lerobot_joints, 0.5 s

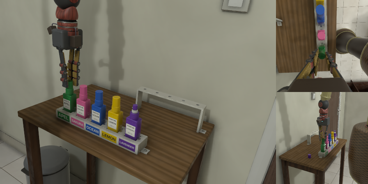R joints -4 12 48 103 0 17 78, 456 30 151, 0 0 -100, -96 -28 0, 23. Torso joints 403. Base. Camera 110 -671 433, 65 66 -38, 73 -68 9
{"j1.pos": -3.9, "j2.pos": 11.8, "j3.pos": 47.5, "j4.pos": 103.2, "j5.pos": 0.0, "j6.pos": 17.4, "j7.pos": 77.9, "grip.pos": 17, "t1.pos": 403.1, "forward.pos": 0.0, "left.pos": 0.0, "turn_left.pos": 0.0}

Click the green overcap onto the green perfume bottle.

{"j1.pos": -3.9, "j2.pos": 11.7, "j3.pos": 47.6, "j4.pos": 103.3, "j5.pos": 0.1, "j6.pos": 17.2, "j7.pos": 77.7, "grip.pos": 10, "t1.pos": 403.3, "forward.pos": 0.0, "left.pos": 0.0, "turn_left.pos": 0.0}
